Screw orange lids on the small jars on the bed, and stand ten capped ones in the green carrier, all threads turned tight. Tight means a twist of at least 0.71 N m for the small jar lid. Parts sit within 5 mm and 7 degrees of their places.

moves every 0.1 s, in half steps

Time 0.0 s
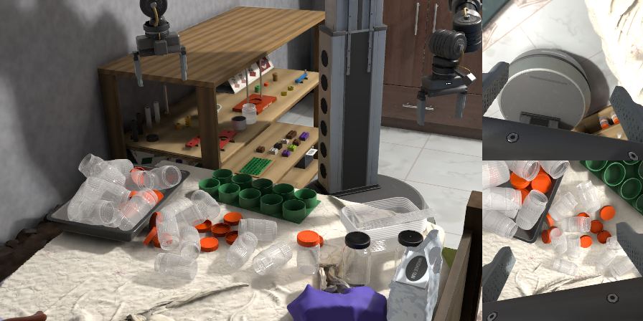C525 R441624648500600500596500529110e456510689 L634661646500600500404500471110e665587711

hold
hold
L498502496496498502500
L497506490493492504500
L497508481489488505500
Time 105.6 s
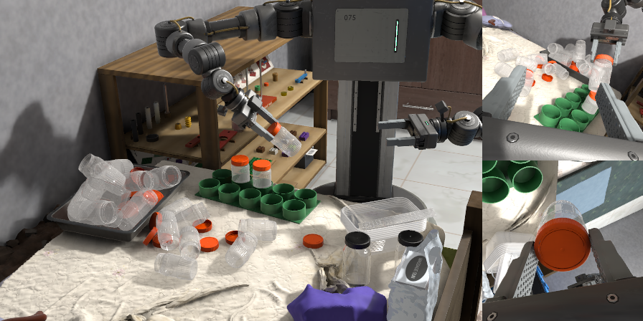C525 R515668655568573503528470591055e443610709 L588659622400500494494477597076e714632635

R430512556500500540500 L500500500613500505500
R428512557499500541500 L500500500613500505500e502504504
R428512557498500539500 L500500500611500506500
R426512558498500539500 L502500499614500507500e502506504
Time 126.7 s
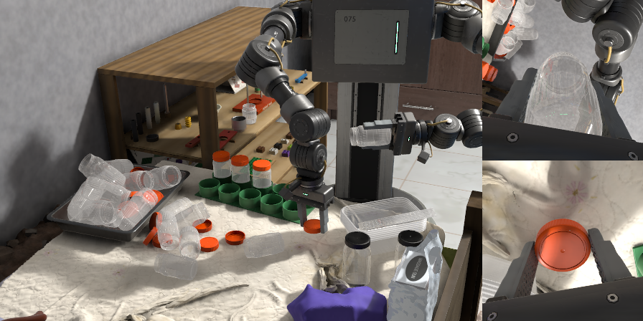C525 R540712594509600500423507564054e507612639 L574658620400500496501403478053e704638627

R507442501498484470500
R505448506498482465500
R501450511497482463500
R497452517496482462500
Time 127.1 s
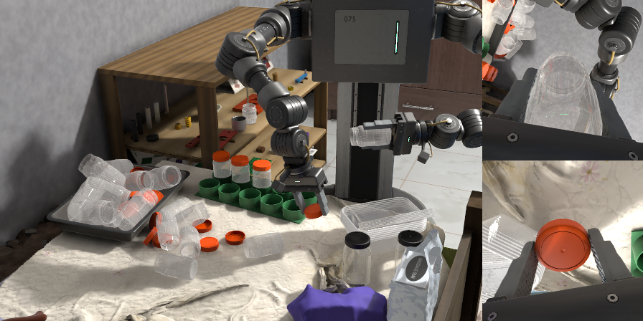C525 R541702595530595501420524555054e494607644 L575659620400500496501403478053e704638627

R493452522494482462500
R490454525493482463500
R491454527493484463500
R491454527493484463500e438500545
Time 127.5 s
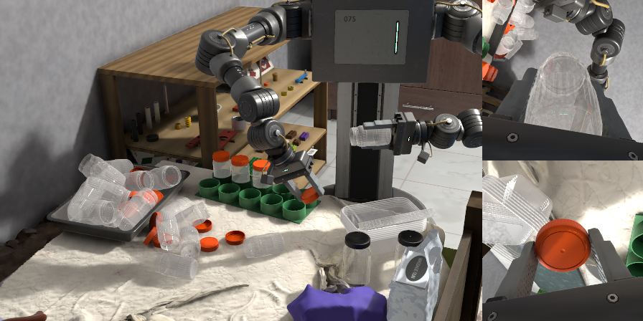C525 R539691601556583502425551542054e478607653 L574658620400500496501403478053e704638627

R489452528490484463500e441500543
R488452529488486463500
R489450526488488463500
R488456529488488463500
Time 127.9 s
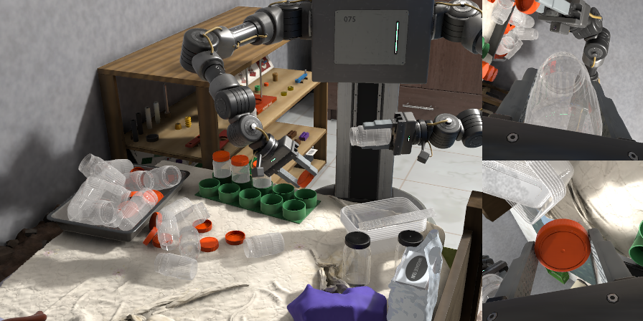C525 R537681607576565502437572529054e467607663 L574659620400500496501403478053e704638627

R489452526488488463500
R487452527486488464500
R487450527485490463500
R487452527484492463500
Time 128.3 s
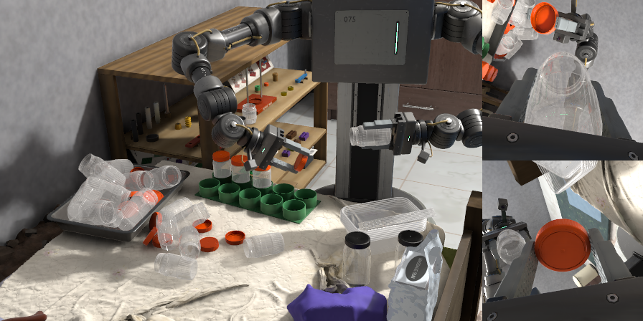C525 R534671612590544503456588517054e459612672 L575658620400500496501403478053e704638627

R485452528484492463500
R490454525484494463500
R497458521484494463500
R511466517484496463500
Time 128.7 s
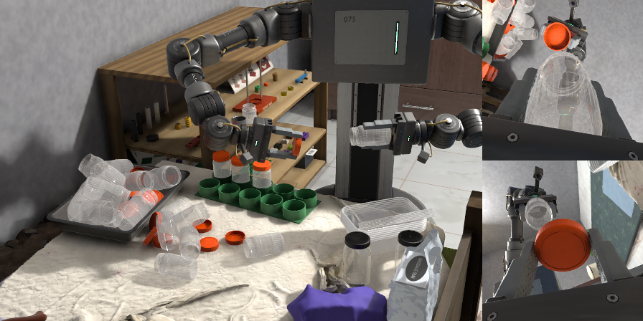C525 R532661617598520503480598503054e454618680 L574658620400500496501403478053e704638627

R522476511485498465500
R528484506483498471500
R526490502476498479500
R519496502461498486500
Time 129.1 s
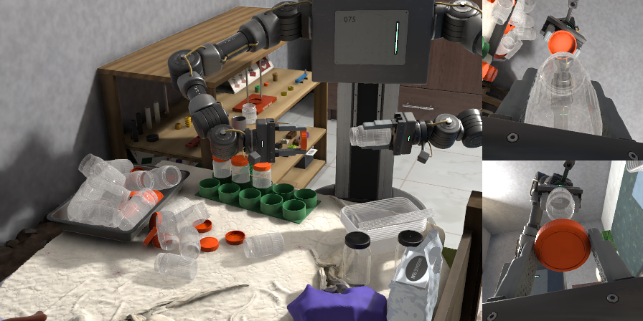C525 R538658618600502504499599487054e454628683 L574658620400500496501403478053e704638627

R510500502440500492500
R502500499419500494500 L494500501
R500500500402500496500 L485500501
R500500500391500497500 L468500498
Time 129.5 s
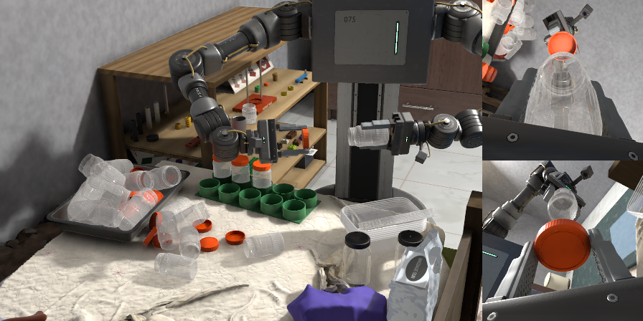C525 R538658618600500504502580440054e455627682 L573658620400500496501403478053e702638626

R500500500388500496500 L447500498
R500500500388500496500 L432500499
R500500500385500496500 L420500498
R500500500397500496500 L424500496e428508478
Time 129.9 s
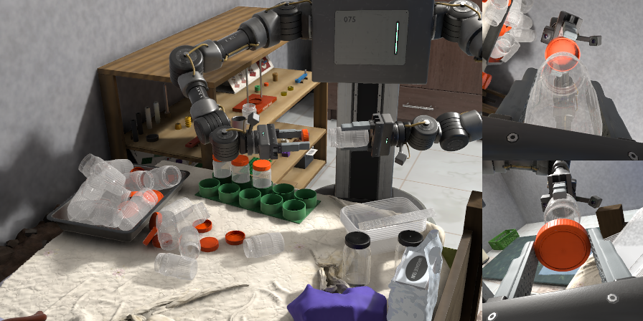C525 R538658618600500503503501400054e455624680 L558659619400500496501403478053e690642622

R500500500418500497500 L438500498
R500500500447500498500 L462498499499500498500
R501498502477500498500 L484500499
L497500499
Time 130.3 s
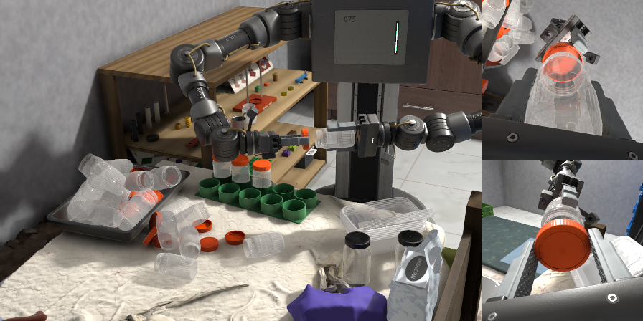C525 R538658618600500503503469405054e455623679 L551659619400500496500402478053e681642620

R500500500
hold
R503500501499500503500
R509500500500502504500
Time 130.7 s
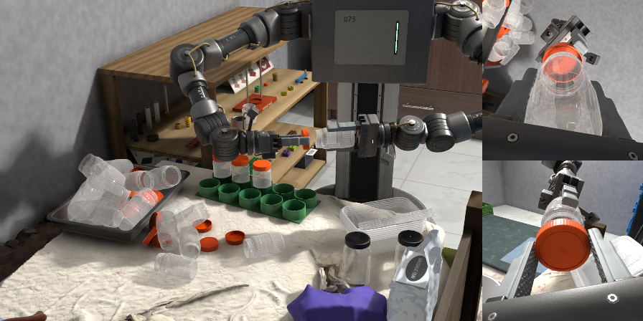C525 R539658618600501503503469405054e455622679 L551659619400500496500402478053e681642620

R516500501500504504500
R523500502500504504500
R528500502e509490487
R525500501499498498500 L500498500
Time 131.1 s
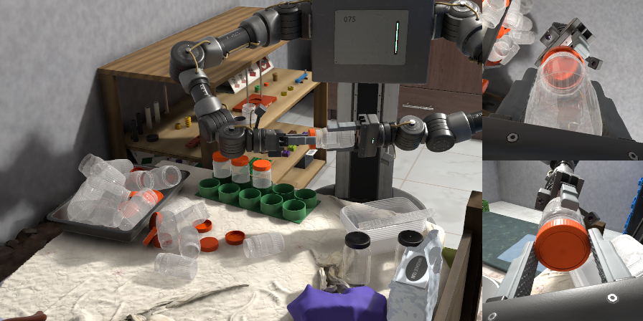C525 R543659619600503501502469405054e456620678 L551659619400500496500402478053e681642620

R518500500500496496500
R511500499500496496500
R504500500514498497500 L500500500487500500500
R504500503542498499500 L498500501460500500500
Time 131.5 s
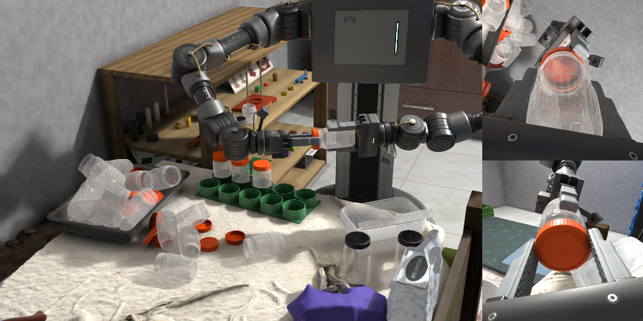C525 R545659618600501503503476403054e457622676 L551659619400501496500401484053e682642620

R503500501572498501500 L498498501428502499500e492488493
R503498501595500501500 L497498499404502497500
R503498501609502503500 L496498500389500498500e487478488
R503500501615502502500 L496498502385500498500
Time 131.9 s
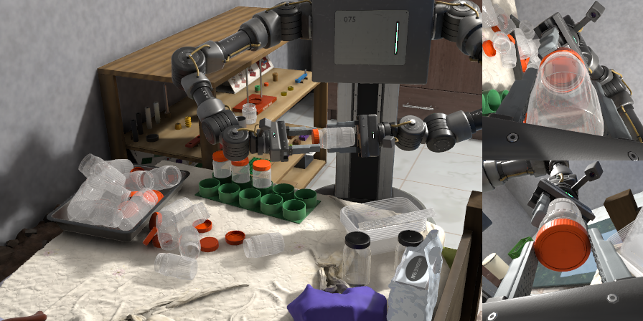C525 R545659619600501504503543410054e457624678 L551659619400500496498414551053e680639618

R503498501615500502500 L498498501382500497500
R502500499616502504500 L497500499384500496500e487476488
R502500499617502505500 L497500499384498496500
R502500499615502506500 L497500499383498495500
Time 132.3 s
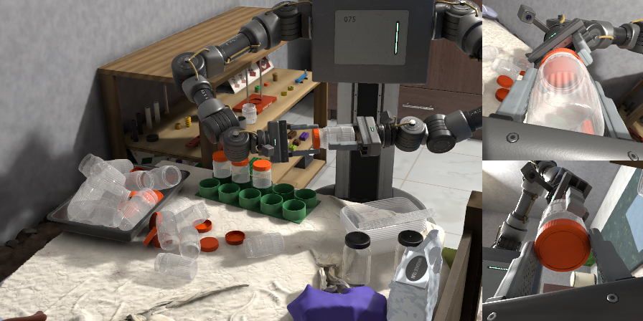C525 R545659619600500505502596471054e457629679 L551659619400500497497478598053e678635616

R502500499615504506500 L497500499383498495500e486476489
R502500499615504506500 L497498499383498495500
R502500499615502504500 L497498499384498496500e482478491
R502500499615502504500 L497498499384498496500
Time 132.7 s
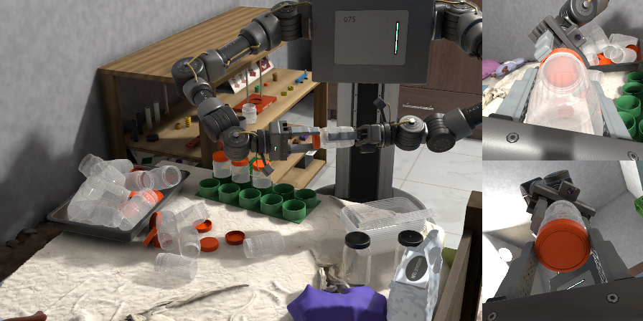C525 R545659619600500505497586551054e457633681 L551659619400501497498557582053e676630614

R502500499615502504500 L497500499383498499500e480480492
R502500499615502504500 L497498499383498499500
R501498497614502503500 L497498499386498497500
R502500499615502502500e505522504 L498498501384500496500e498500501
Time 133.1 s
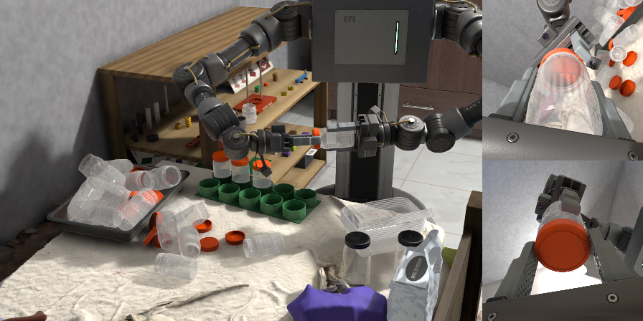C525 R545659619600500505495521598054e458637682 L550659619400501496501599513053e673625613

R502500499614502503500 L498498501384500496500
R502500499615502504500 L499500503385500498500
R502500499617500505500 L499498503385502498500e496500500
R502500499615500504500 L498500501385502496500
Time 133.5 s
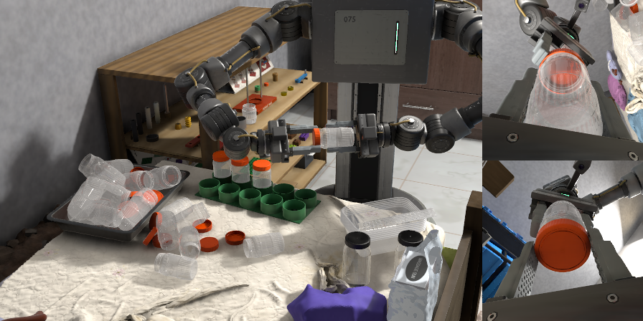C525 R546659619600500504496450587054e460641682 L550659619400500496502582443053e672626613

R502500499613500505500 L499500503385502496500e503502501
R502500499615500504500 L499500503385502496500
R502502499606500504500 L499500503397502496500e505506502
R501500497582500503500 L499498503417502495500
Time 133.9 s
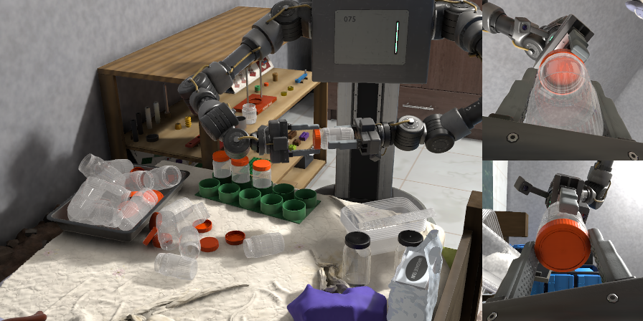C525 R546659619600500504499403526054e462646682 L550659619400500495505518402053e672626613

R502500499562500502500 L499498503436502497500
R500500500548500502500 L499498503452502498500
R500502500537500501500 L499500503463504499500
R501502497521500503500
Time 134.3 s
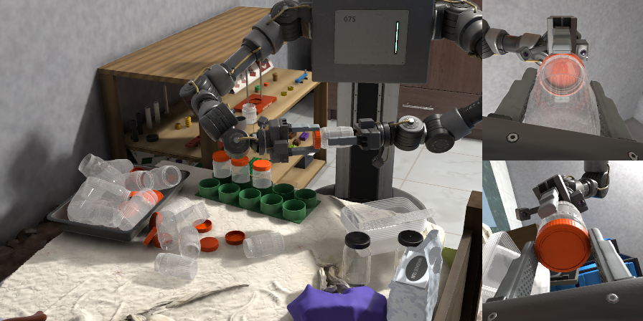C525 R546658619600499504499400491054e464648682 L550659619400501496504482402054e672626613

hold
hold
R500502500510500502500 L499496503489500501500
R499502498514500502500 L498498501485500501500
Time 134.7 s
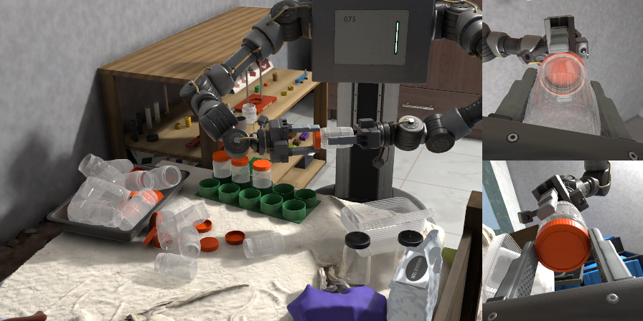C525 R546658619600500504500401487054e464648682 L550659619400501496504478402054e672625612

R501502497517500503500 L498498501482500500500
R501502497517500503500 L498498501482502500500
R502500499
hold
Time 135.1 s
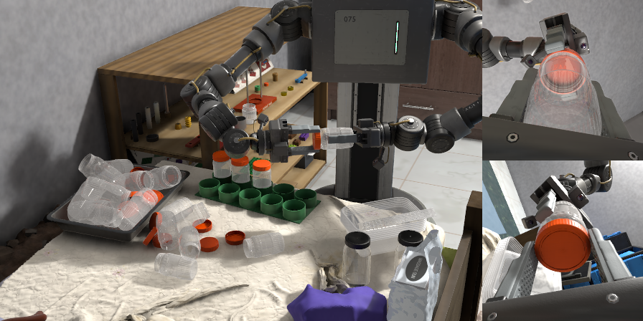C525 R546659619600500504501402480054e464648681 L550659619400500496504471404053e672625612

R502500499504500500500 L501500502
R502500499
hold
R500500500507500501500 L499500503493500499500
R500500500509500500500 L499500503490500498500
R500500500512500501500 L498500501488500499500
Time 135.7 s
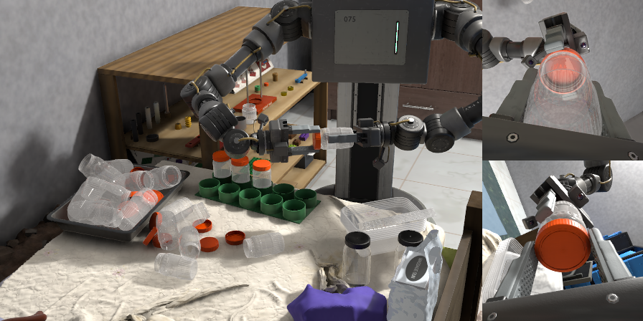C525 R546659619600500504501402478054e464648681 L550658619400500496504470405053e672625612

R502500499513500500500 L500500500487502500500
Le503504501
hold
R500498500
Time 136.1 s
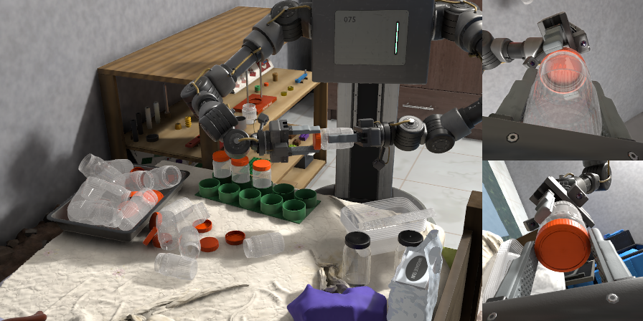C525 R546659619600500504501403476054e464649681 L550658619400500496504468405053e672626613

hold
L498500501493500499523
hold
hold
hold
